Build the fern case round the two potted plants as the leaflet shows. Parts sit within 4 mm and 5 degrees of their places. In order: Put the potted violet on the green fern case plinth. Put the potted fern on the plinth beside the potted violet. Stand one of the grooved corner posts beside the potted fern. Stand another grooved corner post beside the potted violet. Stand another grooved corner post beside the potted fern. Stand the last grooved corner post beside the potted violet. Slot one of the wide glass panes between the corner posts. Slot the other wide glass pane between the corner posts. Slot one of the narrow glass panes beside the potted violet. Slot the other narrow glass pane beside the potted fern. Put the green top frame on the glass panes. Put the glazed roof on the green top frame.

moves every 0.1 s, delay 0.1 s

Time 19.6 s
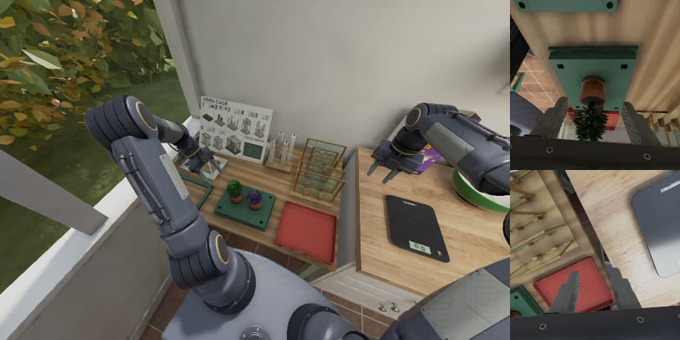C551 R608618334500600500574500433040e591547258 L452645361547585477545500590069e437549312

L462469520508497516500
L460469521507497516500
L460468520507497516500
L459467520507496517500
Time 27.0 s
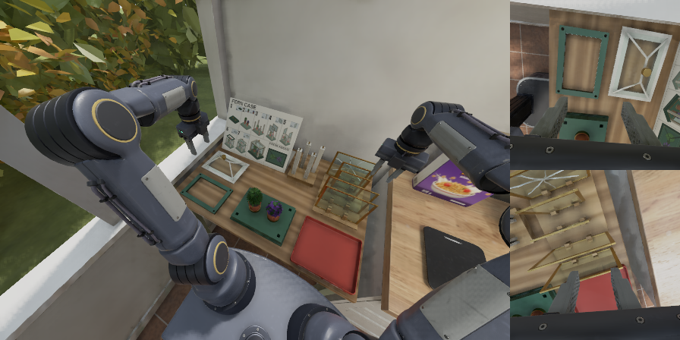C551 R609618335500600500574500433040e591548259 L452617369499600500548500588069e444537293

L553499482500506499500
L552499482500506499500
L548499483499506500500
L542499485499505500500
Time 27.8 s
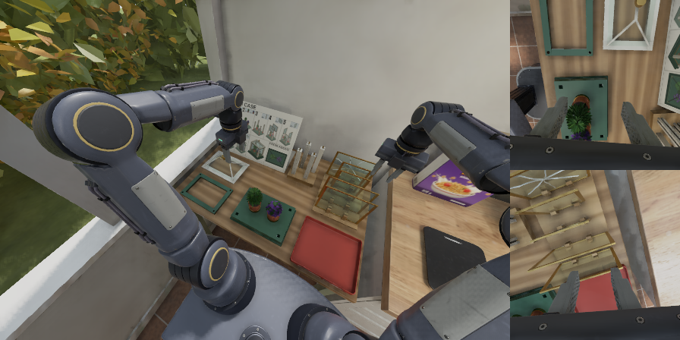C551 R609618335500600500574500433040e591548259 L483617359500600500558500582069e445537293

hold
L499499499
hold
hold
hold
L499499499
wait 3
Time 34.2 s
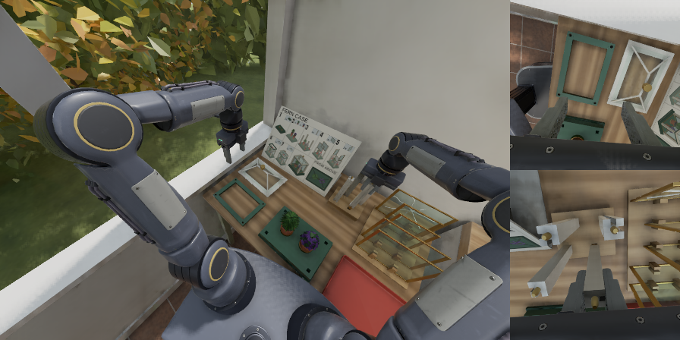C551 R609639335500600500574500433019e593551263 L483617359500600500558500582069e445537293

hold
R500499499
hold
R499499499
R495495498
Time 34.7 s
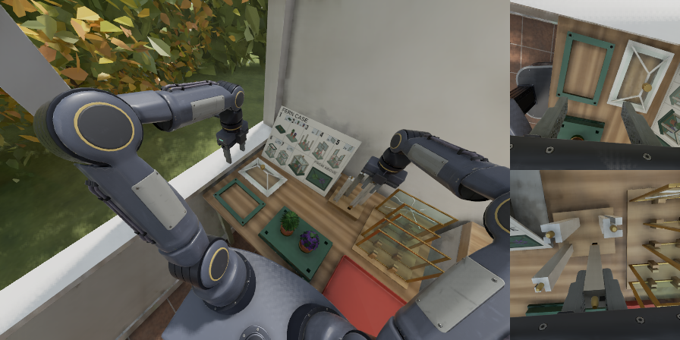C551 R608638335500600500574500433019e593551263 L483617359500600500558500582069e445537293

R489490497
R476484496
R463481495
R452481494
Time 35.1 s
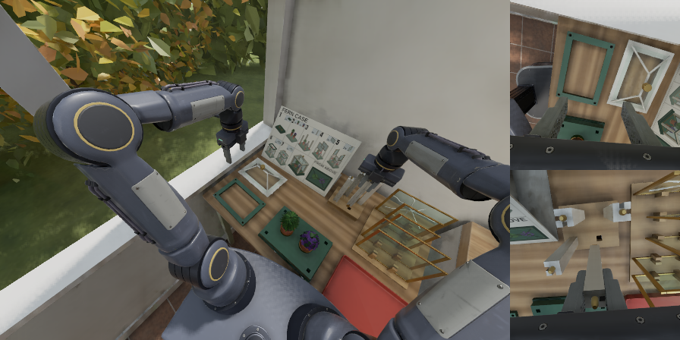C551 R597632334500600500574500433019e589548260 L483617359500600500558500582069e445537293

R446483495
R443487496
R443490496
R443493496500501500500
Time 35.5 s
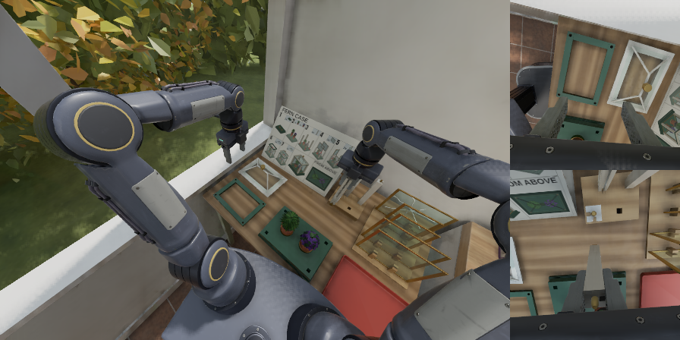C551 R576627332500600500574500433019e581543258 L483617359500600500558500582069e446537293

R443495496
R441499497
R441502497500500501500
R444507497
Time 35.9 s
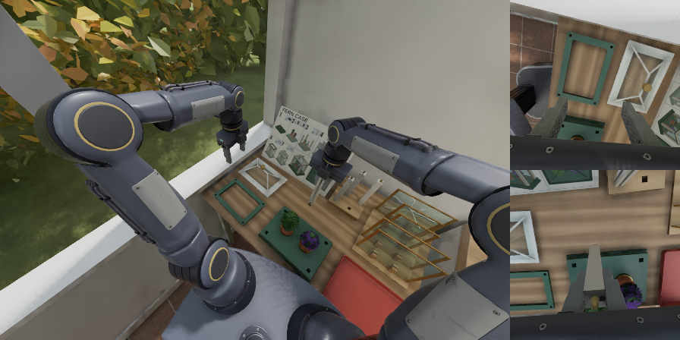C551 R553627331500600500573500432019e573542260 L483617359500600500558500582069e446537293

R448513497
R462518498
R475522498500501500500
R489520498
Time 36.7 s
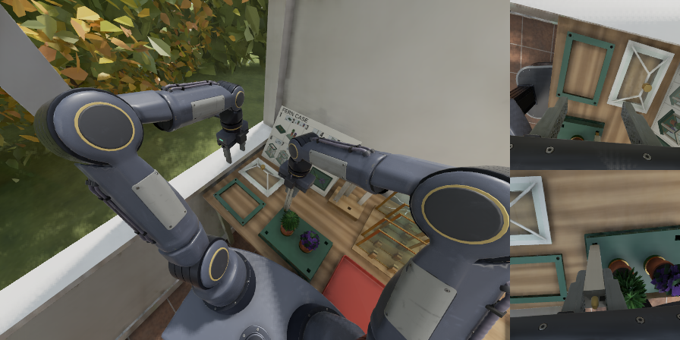C551 R535639331500600500573500431019e564544267 L483617359500600500558500582069e446537293

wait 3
R501500498
hold
hold
R501499499
hold
hold
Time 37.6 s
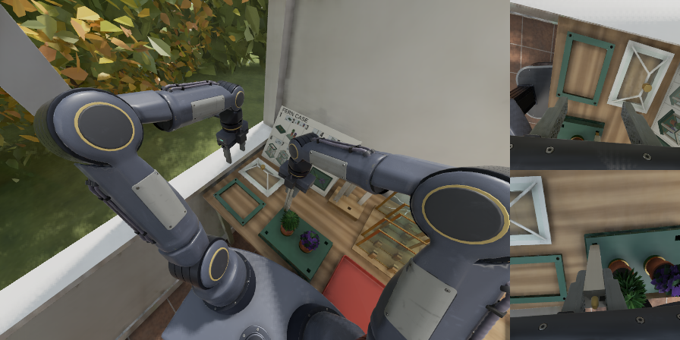C551 R535639331500600500573500431019e564544267 L483617359500600500558500582069e446537293

R501501499501499501500
R502503499
R502505499
R501506499
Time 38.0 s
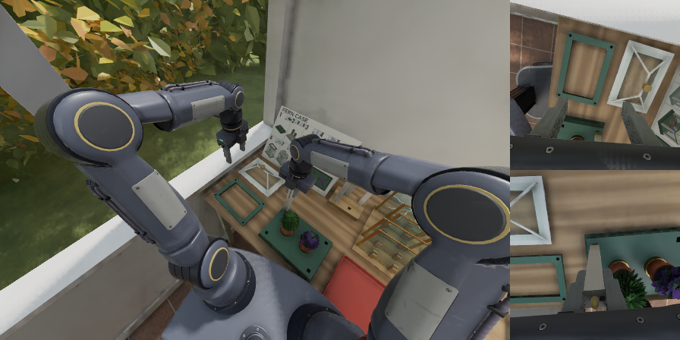C551 R536640331499600500573501432019e565544267 L483617359500600500558500582069e446537293

R501509499
R501511498
R501511498
R501509499
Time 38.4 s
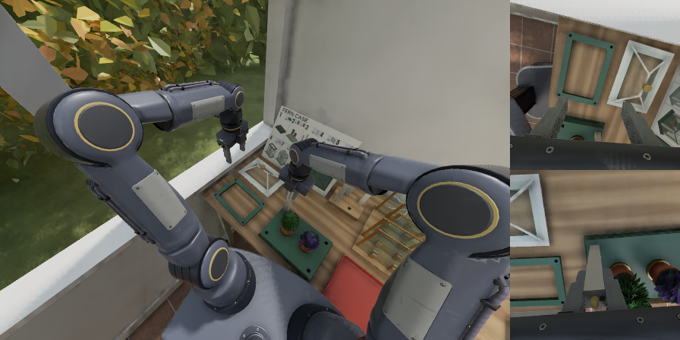C551 R536644331499600500573501432019e564546269 L483617359500600500558500582069e446537293

R501505499
hold
hold
R500500499500500500519
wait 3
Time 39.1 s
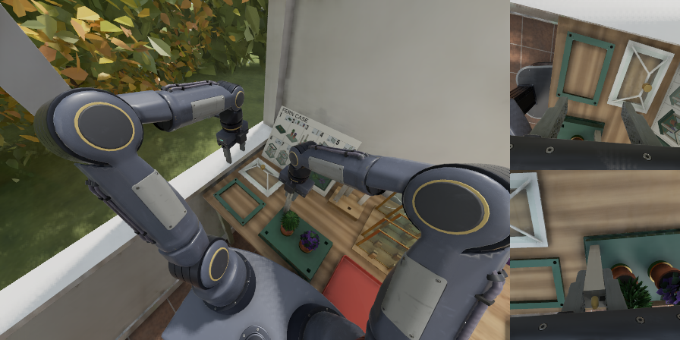C551 R536646331499600500573501432019e564546270 L483617359500600500558500582069e446537293

hold
hold
hold
hold
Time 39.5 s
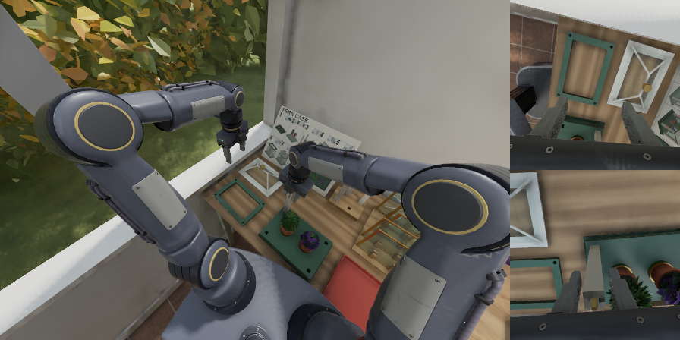C551 R536646331499600500573501432038e564546270 L483617359500600500558500582069e446537293

R501498498
R501493498
R500486499e505497495
R500474499
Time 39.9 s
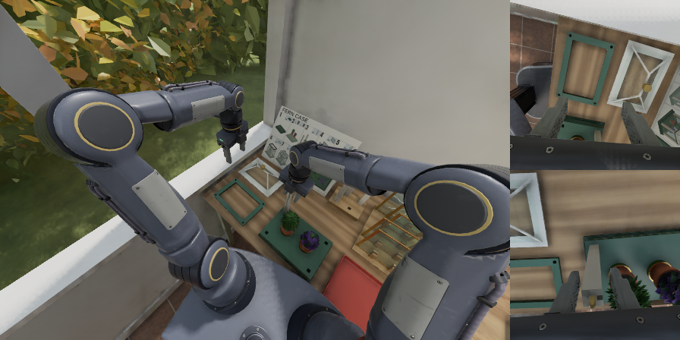C551 R536644331499600500573501432038e565545269 L483617359500600500558500582069e446537293

R502465499
R507463500
R515465502
R528472506500499500500
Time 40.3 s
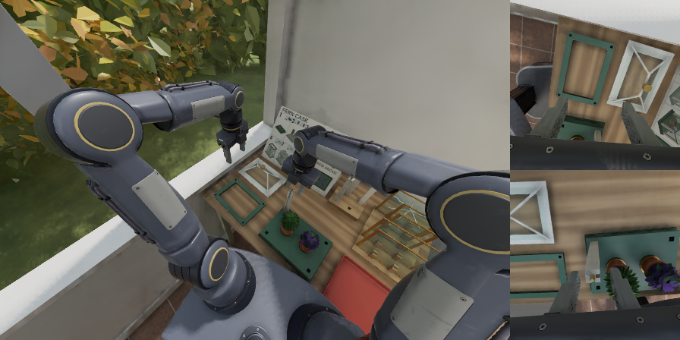C551 R539629332499600500573501432038e567542264 L483617359500600500558500582069e446537293

R541477509
R550483511
R552489511
R554493511
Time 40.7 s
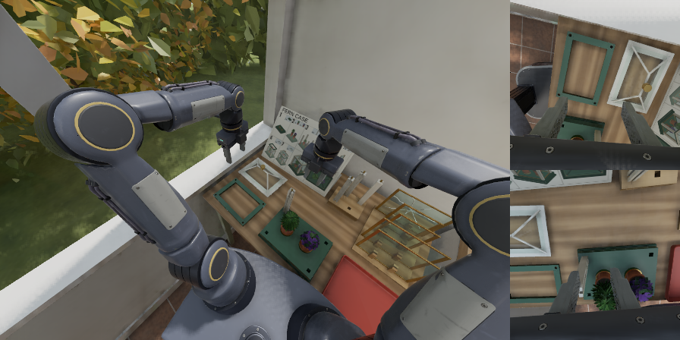C551 R557622336499600500574501433038e574543262 L483617359500600500558500582069e446537293

R554497512
R554501512500499499500
R554505512
R553509511
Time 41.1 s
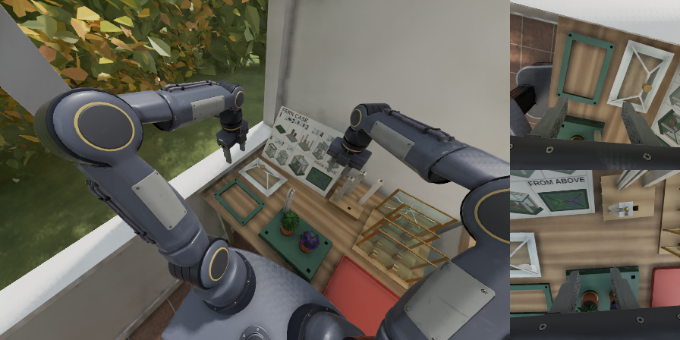C551 R579622342499600500574501433038e581547265 L483617359500600500558500582069e446537293

R548512510
R538516508
R526518506
R514517503
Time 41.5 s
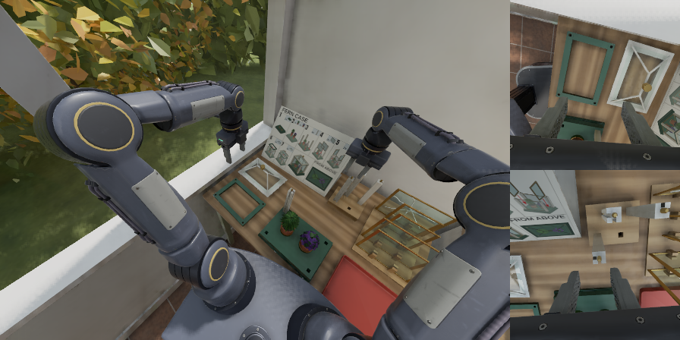C551 R596630346499600500574500433038e587552269 L483617359500600500558500582069e445537293

R505514500
R501508498
hold
hold
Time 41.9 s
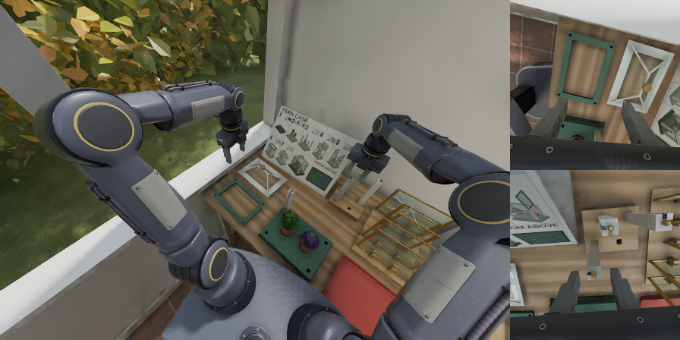C551 R597633346500600500574500433038e588554270 L483617359500600500558500582069e445537293

R499499499
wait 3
R499499500
hold
R499500499500499500500
hold
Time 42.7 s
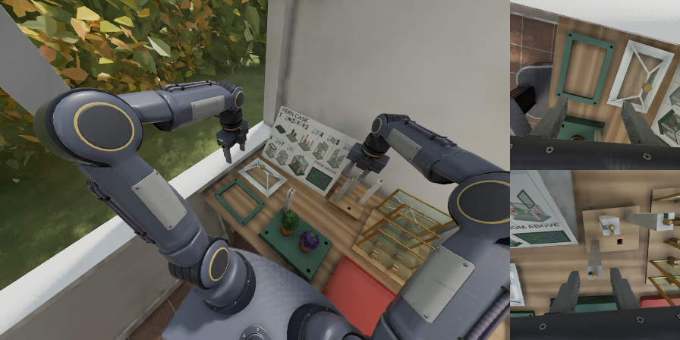C551 R596633346500600500574500433038e588554270 L483617359500600500558500582069e445537293

hold
R500505499
R500513498
R500524498
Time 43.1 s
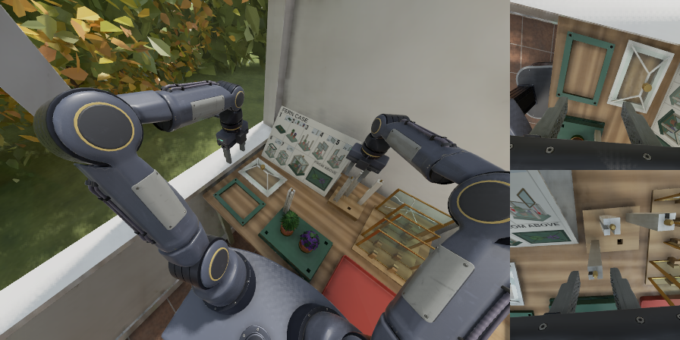C551 R596634346500600500575500434038e588554271 L483617359500600500558500582069e446537293

R500530498
R500527499
R500519498
R500509499
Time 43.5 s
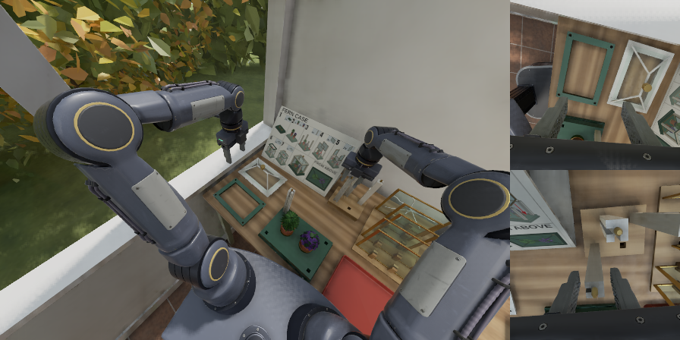C551 R596645346500600500575500434038e589557274 L483617359500600500558500582069e445537293

hold
hold
R500499499500500500462
hold
hold
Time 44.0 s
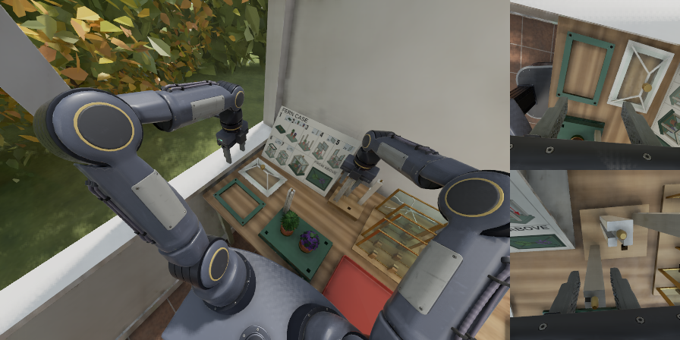C551 R596647346500600500575500434029e589557274 L483617359500600500558500582069e445537293

hold
hold
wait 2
R500496498
R500491498
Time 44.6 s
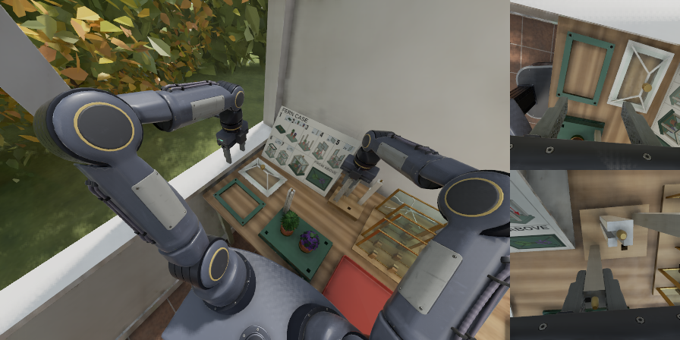C551 R596647346500600500575500434020e589557274 L483617359500600500558500582069e445537293

R500484499
R500480499
R500482499
R500488499
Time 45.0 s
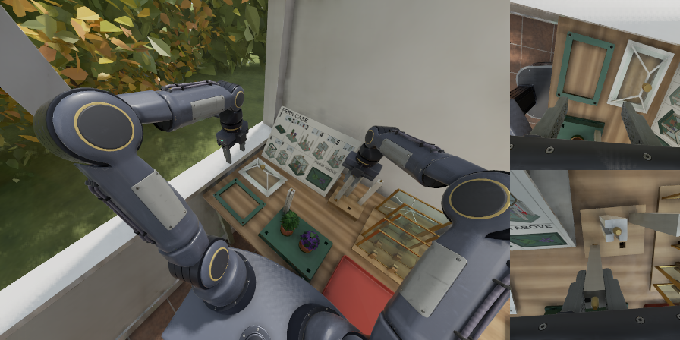C551 R596641346500600500575500434020e588555272 L483617359500600500558500582069e445537293

R500493499
hold
hold
hold
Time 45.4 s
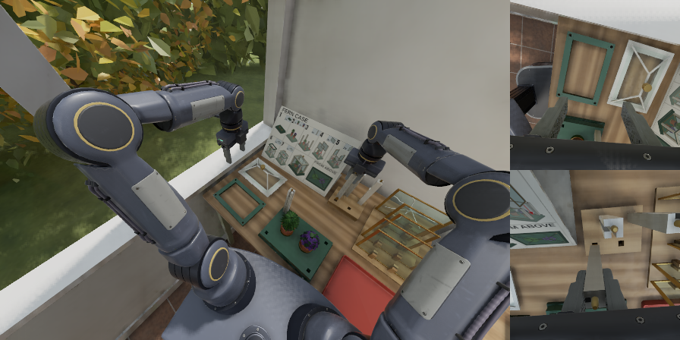C551 R596638346500600500575500434020e588555272 L483617359500600500558500582069e445537293

R498498494
R494496488
R489492477
R484489468500501500500
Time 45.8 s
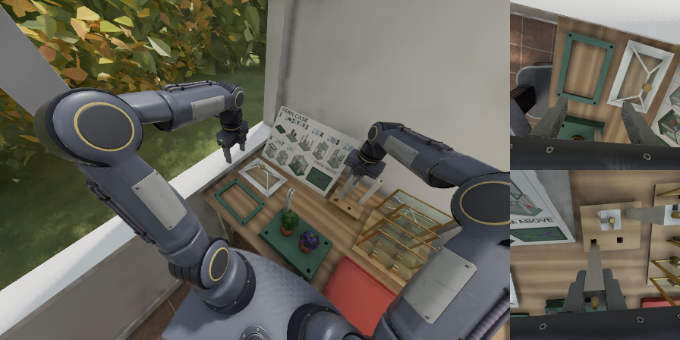C551 R594637341500600500575500434020e587551267 L483617359500600500558500582069e445537293

R480486459
R478486456
R477486453
R477488452500501500500
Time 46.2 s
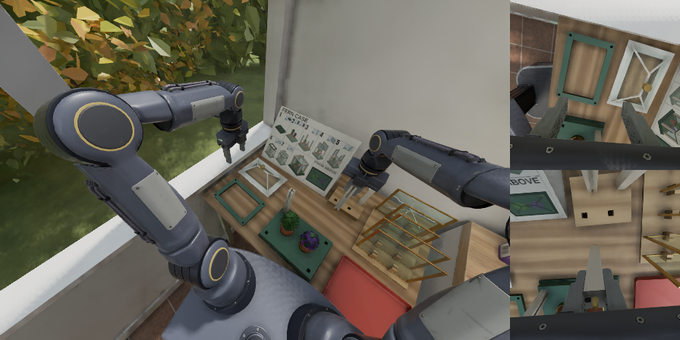C551 R585632324500600501574500433020e585541252 L483617359500600500558500582069e446537293

R476491451
R476494452
R478500456
R480507460499501500500
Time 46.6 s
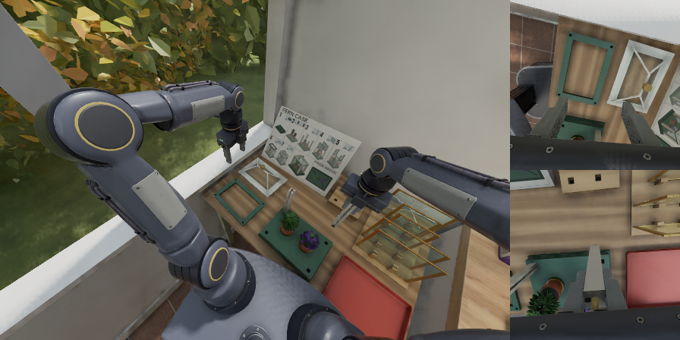C551 R575630303500600501574500432020e583536235 L483617359500600500558500582069e446537293

R486514471
R492519483
R497519492
R499514497
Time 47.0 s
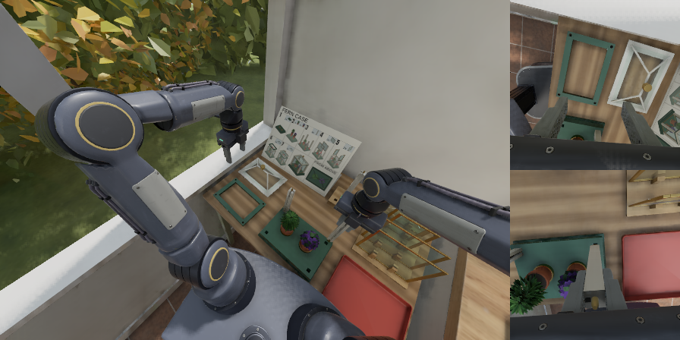C551 R572637297500600500573500432020e582535232 L483617359500600500558500582069e446537293

R499507498
hold
R500500499
hold
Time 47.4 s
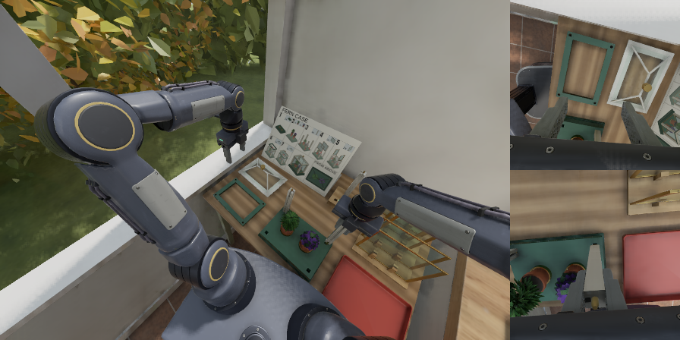C551 R572639297500600500573500432020e582535233 L483617359500600500558500582069e446537293

hold
R500499499
hold
R501499499
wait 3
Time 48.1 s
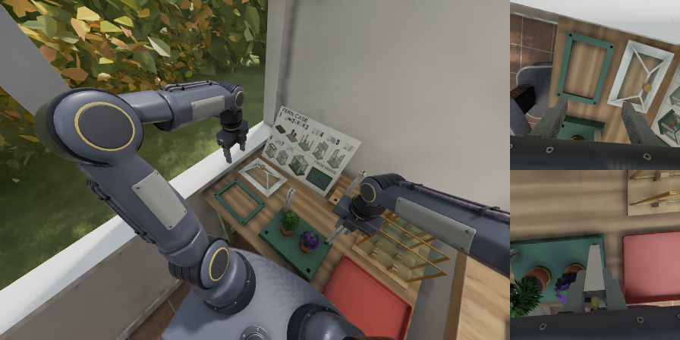C551 R572639297500600500573500432020e582535233 L483617359500600500558500582069e446537293

R499502499
R498504499
R499506499
R500507499
R500509499
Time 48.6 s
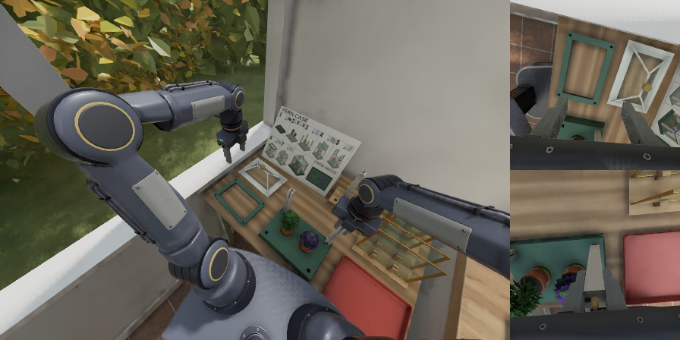C551 R572641297500600500573500432020e582536235 L483617359500600500558500582069e446537293

R500510499
R500511499
R500510498
R500506499
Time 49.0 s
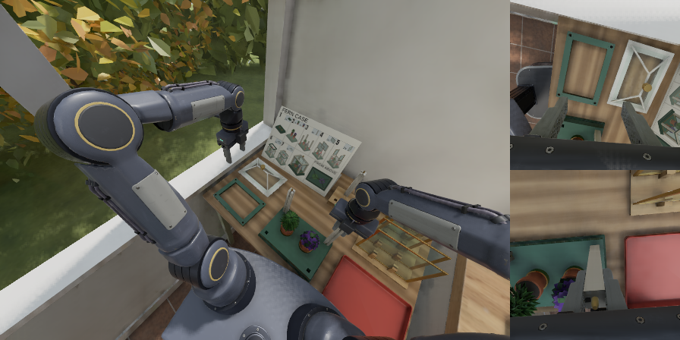C551 R572645297500600500573500432020e583536238 L483617359500600500558500582069e446537293

hold
hold
R500501499500500500518
hold
hold
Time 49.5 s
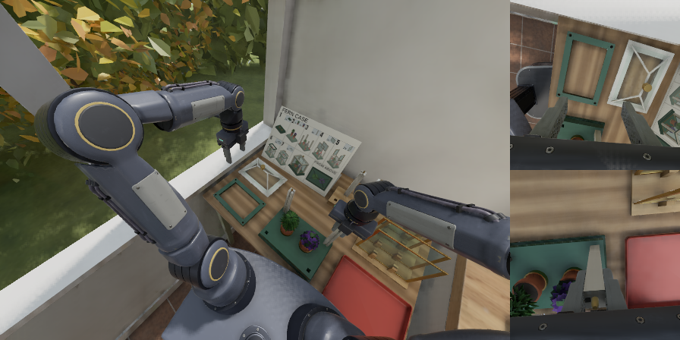C551 R572646297500600500573500432020e583536238 L483617359500600500558500582069e446537293

hold
hold
hold
R500496499
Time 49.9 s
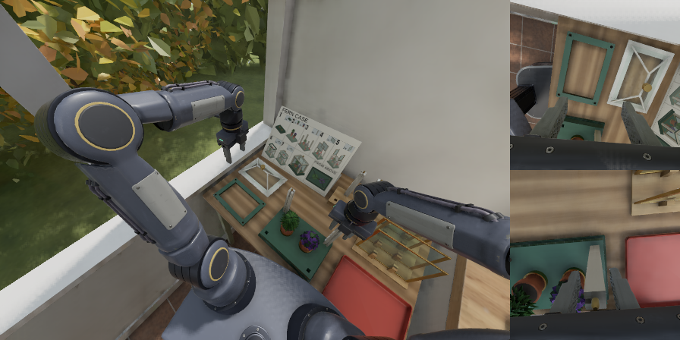C551 R572646297500600500573500432038e583536239 L483617359500600500558500582069e446537293

R500490499
R499481499
R499471499
R501467500
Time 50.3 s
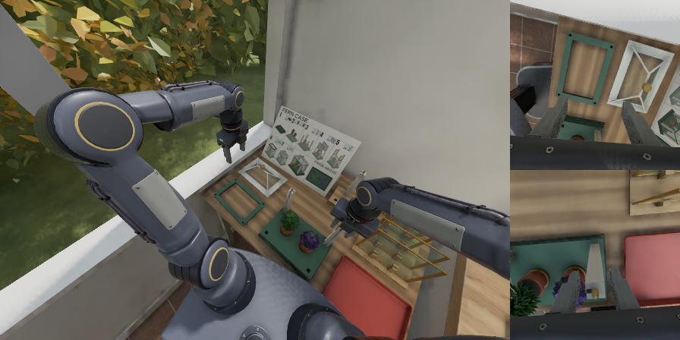C551 R571639297500600500573500432038e582535234 L483617359500600500558500582069e446537293

R504470502
R511477508500500500503
R520482517
R529486525
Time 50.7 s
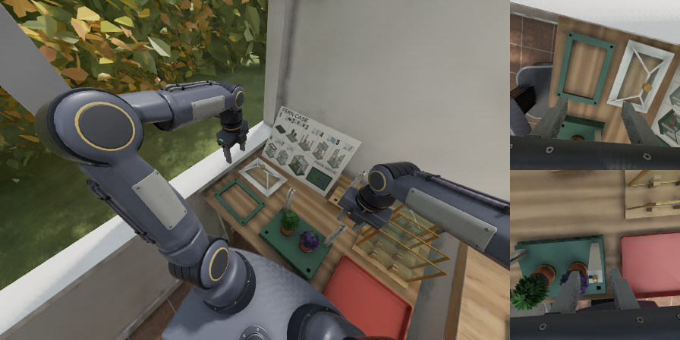C551 R576629301500600500573500432041e583535231 L483617359500600500558500582069e446537294

R535489530500499500500
R539491533
R540493533
R541494534e514514531
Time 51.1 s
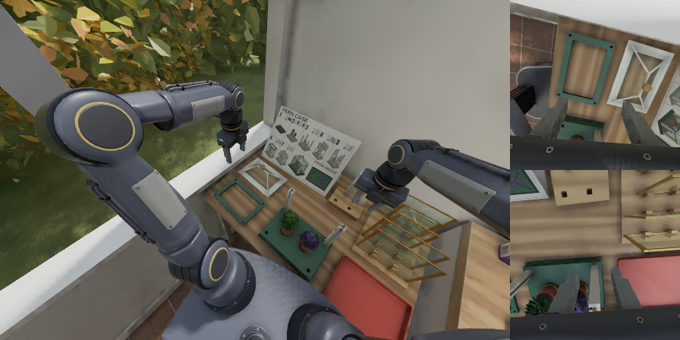C551 R591625314500600500574500432041e586538241 L483617359500600500558500582069e446537293

R541496535500499500500
R541498534
R539500534
R540503534
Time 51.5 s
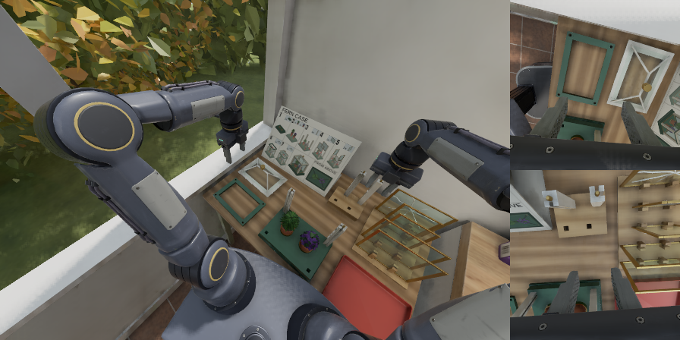C551 R608624329499600499574500433041e591546255 L483617359500600500558500582069e445537293

R538507532
R532511527
R523514519
R514515511501499500500
